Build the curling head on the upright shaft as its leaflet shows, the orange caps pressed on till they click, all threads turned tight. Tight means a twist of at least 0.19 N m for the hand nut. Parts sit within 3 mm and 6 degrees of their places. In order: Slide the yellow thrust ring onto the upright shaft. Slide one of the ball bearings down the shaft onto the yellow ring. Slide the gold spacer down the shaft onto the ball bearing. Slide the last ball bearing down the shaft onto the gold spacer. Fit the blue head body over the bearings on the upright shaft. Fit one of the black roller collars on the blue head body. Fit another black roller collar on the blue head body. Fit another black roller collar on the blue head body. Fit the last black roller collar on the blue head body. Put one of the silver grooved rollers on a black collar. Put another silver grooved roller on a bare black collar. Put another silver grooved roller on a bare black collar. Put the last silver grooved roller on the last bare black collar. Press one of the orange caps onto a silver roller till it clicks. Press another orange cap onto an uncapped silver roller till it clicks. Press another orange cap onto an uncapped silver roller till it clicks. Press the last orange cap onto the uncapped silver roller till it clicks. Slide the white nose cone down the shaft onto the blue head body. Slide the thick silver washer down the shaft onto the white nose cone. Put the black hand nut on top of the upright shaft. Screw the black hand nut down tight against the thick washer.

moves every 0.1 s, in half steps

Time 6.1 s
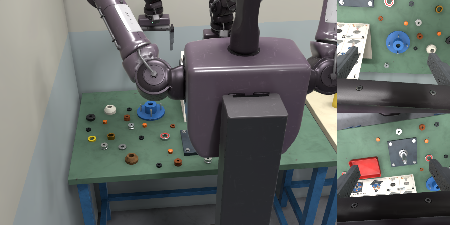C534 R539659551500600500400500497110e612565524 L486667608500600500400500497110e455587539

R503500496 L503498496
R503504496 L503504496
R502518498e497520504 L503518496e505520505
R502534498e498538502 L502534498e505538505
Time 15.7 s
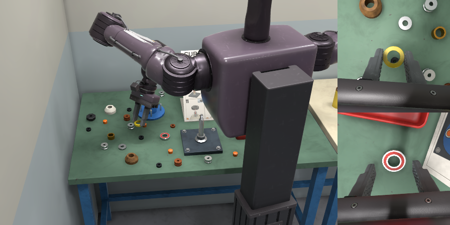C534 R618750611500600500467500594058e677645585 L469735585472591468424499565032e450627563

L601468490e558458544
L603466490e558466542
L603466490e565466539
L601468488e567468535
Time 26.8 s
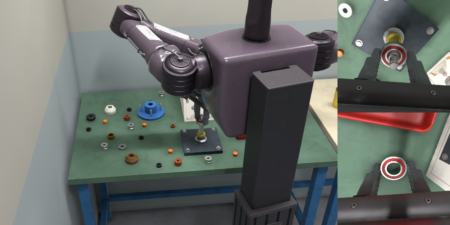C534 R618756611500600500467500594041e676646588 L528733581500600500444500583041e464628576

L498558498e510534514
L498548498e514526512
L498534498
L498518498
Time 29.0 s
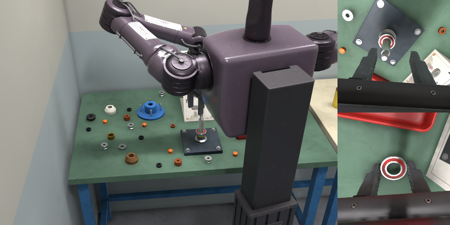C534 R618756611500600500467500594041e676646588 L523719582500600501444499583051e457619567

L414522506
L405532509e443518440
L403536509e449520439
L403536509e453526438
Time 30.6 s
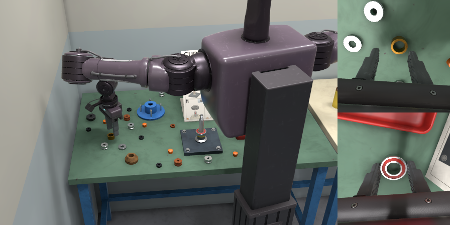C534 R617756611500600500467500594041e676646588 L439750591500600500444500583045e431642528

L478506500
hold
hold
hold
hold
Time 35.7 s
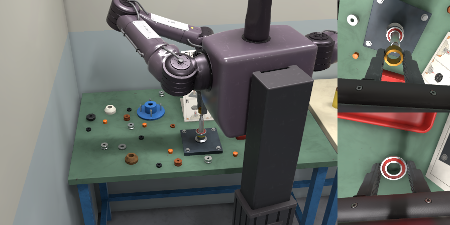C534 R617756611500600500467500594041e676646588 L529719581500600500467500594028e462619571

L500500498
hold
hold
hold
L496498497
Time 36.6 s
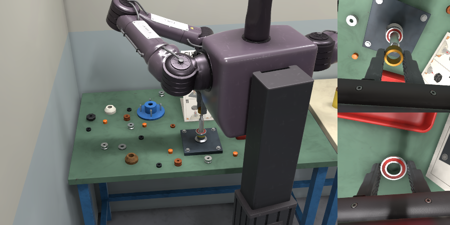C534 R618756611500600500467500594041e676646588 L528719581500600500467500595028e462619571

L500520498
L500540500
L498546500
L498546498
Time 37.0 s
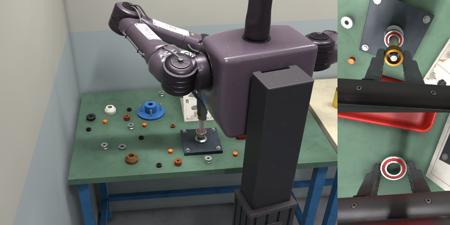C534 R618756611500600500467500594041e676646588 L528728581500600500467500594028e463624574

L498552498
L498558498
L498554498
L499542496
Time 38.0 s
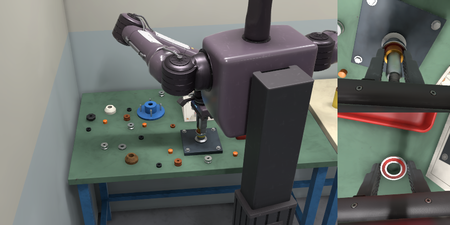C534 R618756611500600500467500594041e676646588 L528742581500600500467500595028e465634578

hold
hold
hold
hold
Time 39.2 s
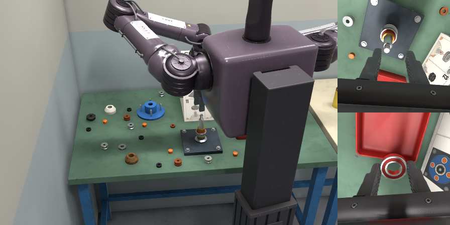C534 R598738604500600500467500594041e668642598 L525717585500600500466500594038e460618569

R402468464e406484580 L452506547500488500500
R402468464e393480574 L442524558500484500500
R400468464e386466565 L437534563500482500500
R402468466e381458550 L435536565500480500500
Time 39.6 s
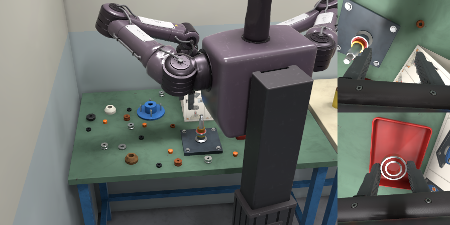C534 R576731597500600500467500594041e644637614 L512722599500600500455500589068e454621566

R402468466e375450537 L435536565502480500500
R402466464e375456520 L435536563502480500500
R402466464e380452505 L437536565502480500500
R406468465e389462494 L437536565502480500500
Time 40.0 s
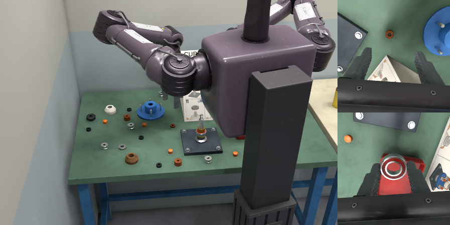C534 R554724589500600500467500594041e616626620 L497731614500600500441500581068e452627565

R404468466 L439534565502480500500
R406470465e404474481 L439534565500480500500
R416472468e413464472 L441534563500480502500
R429476474e433476475 L443532562502482502500
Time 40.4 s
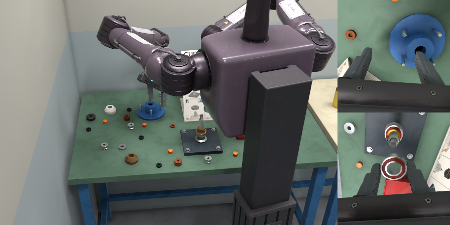C534 R534717583501600500467500594041e594619615 L483739628500600499429501571068e455632569

R452488482 L453526553502484500500
R477506490 L465518539502488500500
R494514497 L482510521502494500500
R500508498
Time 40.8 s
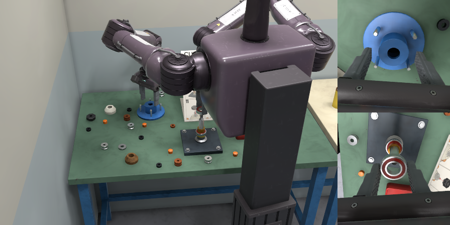C534 R528719581500600500467500594041e587619613 L476743636501600500424501566068e458637573

L502498498
hold
L502498498
hold
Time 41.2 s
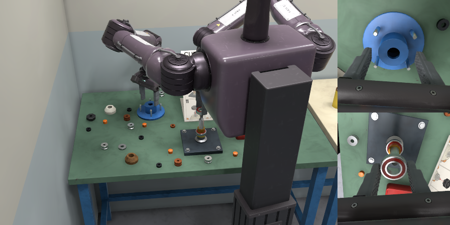C534 R528719581500600500467500594041e587619613 L476743636500600500424500566068e458637572

hold
R506498501 L506498499
L508498499
hold
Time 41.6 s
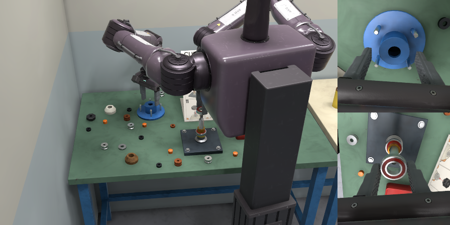C534 R529719581500600500467500594041e588619613 L477743636500600500424500566068e458637573

hold
hold
R502516498500500500490 L500518500
R504534501 L500536500
R504540501 L502538498
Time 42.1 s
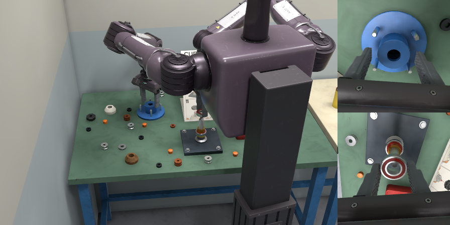C534 R529723581500600500467500594041e587621614 L477748636500600500424500566068e459640574

R502540498 L502528500500498502460
R502544498 L502518498500498502460
R502546498 L502506498502500500460
R502542498 L503500496
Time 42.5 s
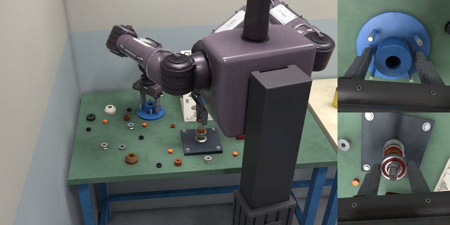C534 R529733581500600500467500594041e584627614 L477752637500600500424500565067e460643575

R504534499
R502518498 L502498498500500500460
L502498498500500500490
L502498498500500500490
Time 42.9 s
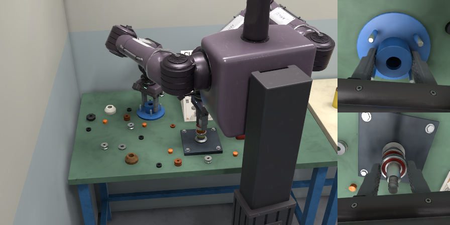C534 R529737581500600500467500594041e583630614 L477752637500600500424500565053e460643574

L502498498500500500490
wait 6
R503498496
hold
hold
R502500498500500500510
hold
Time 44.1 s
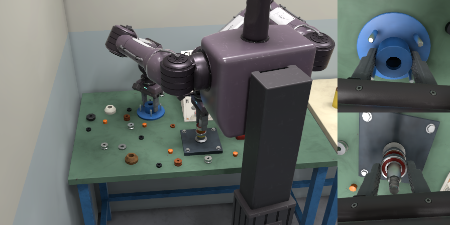C534 R529737581500600500467500594041e583630614 L477752637500600500424500565053e460643574

hold
hold
hold
hold
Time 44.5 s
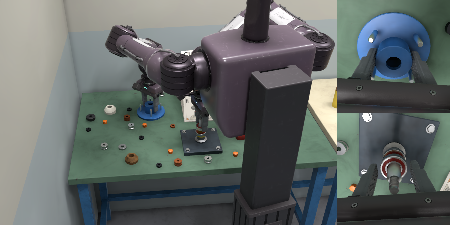C534 R529738581500600500467500594051e583631614 L477752637500600501424500565053e460643574

R504496499 L503494496
R506482499 L505478495
R512468500 L512458490
R530474505 L526448474
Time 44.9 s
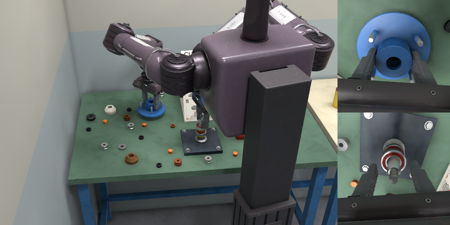C534 R530733582500600500467500594051e584628614 L478747635500600501424500565053e458640573

R553488511 L542446454
R574496518 L554444444
R589498524 L560444439
R593500525e587484512 L563446437e490472486
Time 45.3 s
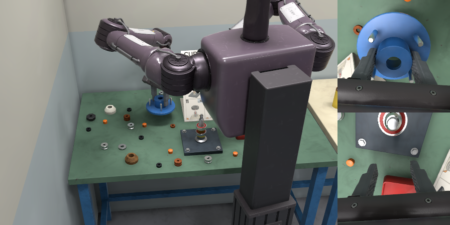C534 R547733586500600500467500594051e599626618 L490736623500600501424499565053e453634568

R595500523 L561446435e494470487
R594498523 L559446435e496474489
R594500523 L561446435e501478494
R595500523 L561446435e505478497
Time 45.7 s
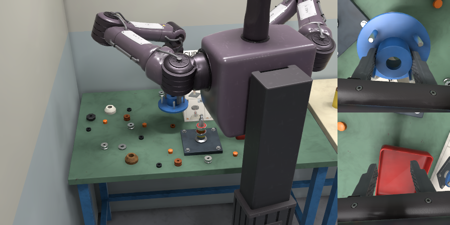C534 R565733591500600500467500594051e621622618 L501725610500600501424499565053e451628564

R594500523e623524479 L561446435e509466497
R588500522e632548471 L561448435e522456503
R584500520e622548459 L563456433e523458506
R566500517e592536458 L568468430e534458514
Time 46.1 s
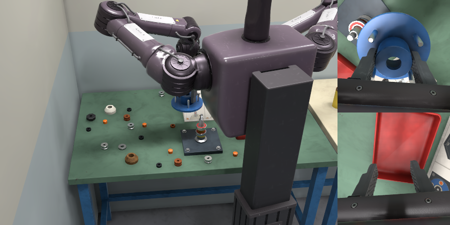C534 R587733597500600500467500594051e649630611 L517714594500600501424499565053e454619564

R543500511e556522468 L566480428e539466520
R520500503 L555492436e535484522
L540502450
L523518469
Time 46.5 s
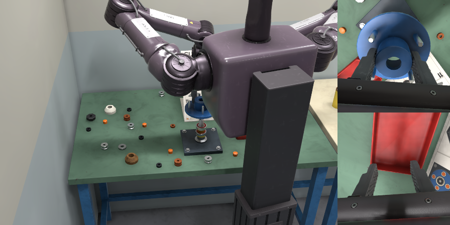C534 R591733598500600500467500594051e657633607 L528714582500600501424499565053e461615569

L510532487
L505544495
L501548496
L499542496
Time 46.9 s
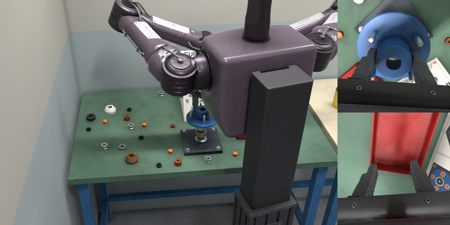C534 R591733598500600500467500594051e657633607 L529724581500600500424500565053e464621573

L501528496
L498512498
L498502498
hold
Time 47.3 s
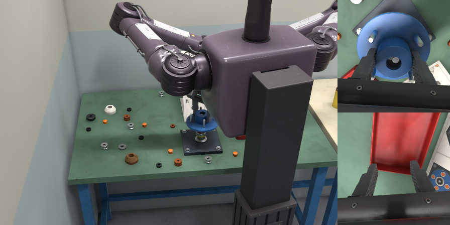C534 R591733598500600500467500594051e657633607 L529728581500600500424500565053e464624575

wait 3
R498498498 L496496497
hold
L497496495
R498498498
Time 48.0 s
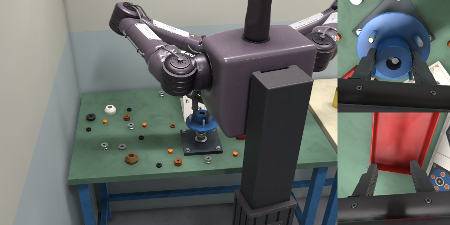C534 R591733598500600500467500594051e657633607 L529728581500600500424500565053e464624574

L498496498
hold
L498500500
L498510502
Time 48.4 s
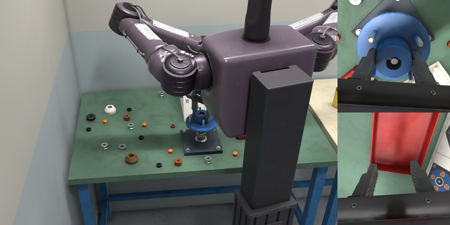C534 R591733598500600500467500594051e656633607 L528728581500600500424500565053e464624574

L498518500
L498522498
L500524498
L500528498
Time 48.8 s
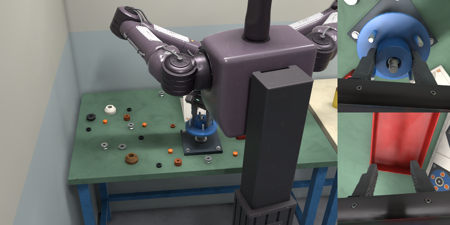C534 R591733598500600500467500594051e656633607 L528734581500600500424500565053e464628576

L500530498
L498528498
L498520498
L501508496
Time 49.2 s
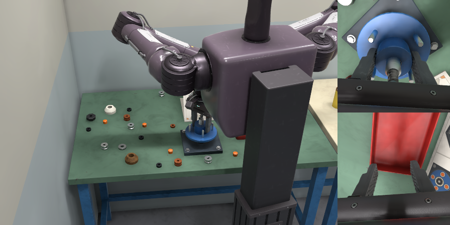C534 R591733598500600500467500594051e656633607 L528740581500600500424500565053e465633577

hold
hold
L498500498500500500510
L498500498500500500509
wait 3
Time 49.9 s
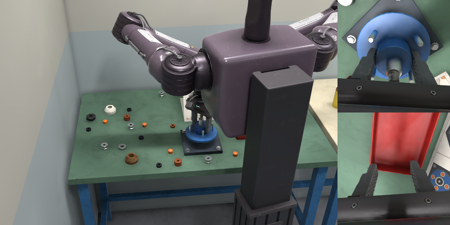C534 R591733598500600500467500594051e656633607 L528740581500600500424500565053e465633577

hold
hold
hold
L500486498
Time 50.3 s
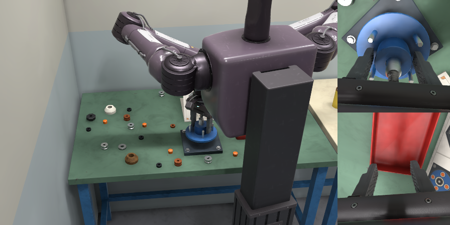C534 R591733598500600500467500594051e656633607 L528740581500600500424500565062e465633577

L500458498
L498432498
L494416497
L482418499500500500475
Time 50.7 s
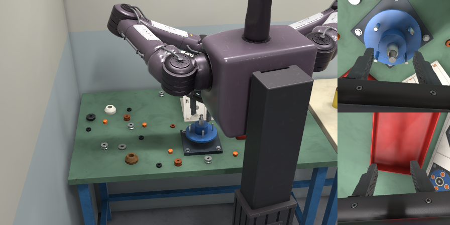C534 R591733598500600500467500594051e656633607 L527725581500600501424500565062e462625574

L459438504e461460453
L436466506e448476443
L413496510e439500436
L403520511e438516433
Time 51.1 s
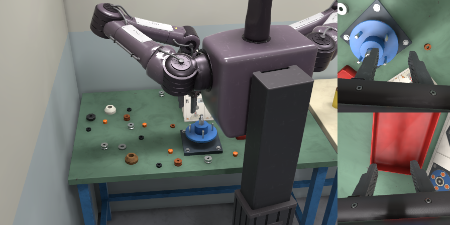C534 R591733598500600500467500594051e656633607 L515719583500600500424500565046e451620561

L405538511
L411552510
L417560511
L419562511e468548460
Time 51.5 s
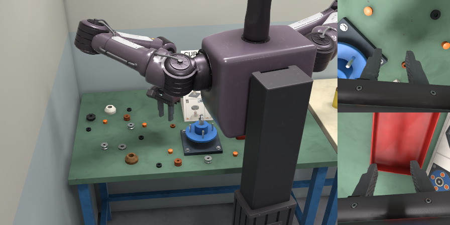C534 R590733598500600500467500594051e657633607 L492732587500600500424500565037e440627549

L419562511e470556459
L418562509e476556460
L419560509e483548467
L432552507e488538474
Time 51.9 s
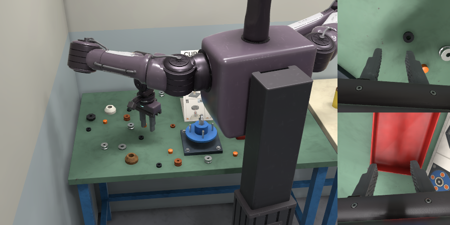C534 R590733598500600500467500594051e657633607 L474746589500600500424500565037e434639539

L451538504
L471522503
L489506502
hold
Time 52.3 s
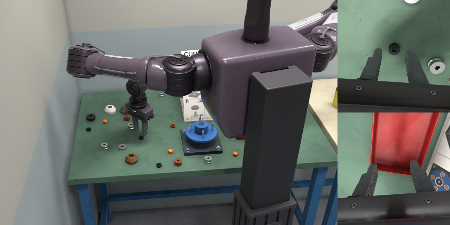C534 R590733598500600500467500594051e657633607 L468750590500600500424500565037e433642537

L502498498
hold
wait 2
L502498500
L504498501
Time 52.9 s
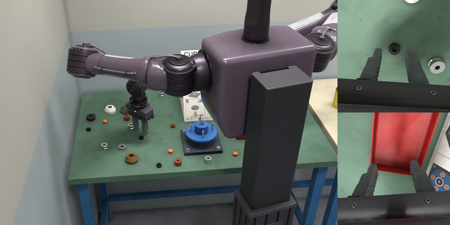C534 R590733598500600500467500594051e657633607 L468750590500600500424500565037e433642537

hold
hold
hold
L500514498
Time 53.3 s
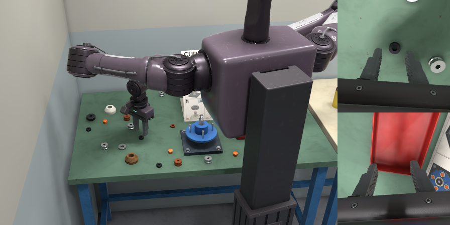C534 R590733598500600500467500594051e657633607 L469751590500600501424500565037e433642537

L498530500
L498530500
L498522500500500500494
L502514498
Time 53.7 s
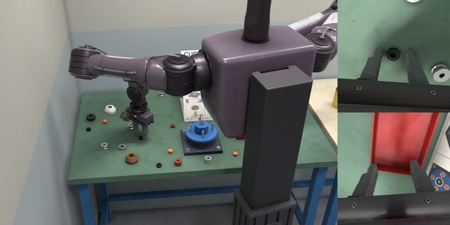C534 R590733598500600500467500594051e657633607 L468757591500600500424500565037e434645539

hold
L500500498
hold
L500500498500500500494
